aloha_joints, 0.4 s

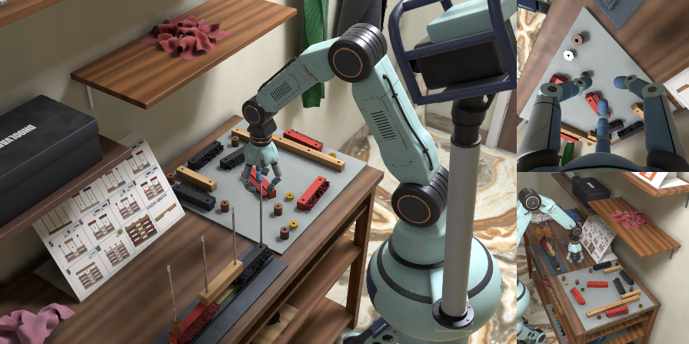R joints 26 19 113 5 41 -14, 384 -194 169, 0 0 -100, 96 -28 0, 38, tips 0 -27 147, 23 14 146, -23 14 146. Torso joints 285. Base. Camera 220 1181 1289, 10 -78 -61, -99 -12 -1
[0.461, 0.323, 1.980, 0.091, 0.723, -0.243, 0.27, 0.000, -0.027, 0.147, 0.023, 0.014, 0.146, -0.023, 0.014, 0.146, 0.285, 0.000, 0.000, 0.000]

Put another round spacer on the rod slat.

[0.599, 0.451, 2.036, 0.143, 0.548, -0.479, 0.27, 0.000, -0.027, 0.147, 0.023, 0.013, 0.146, -0.024, 0.014, 0.146, 0.285, 0.000, 0.000, 0.000]
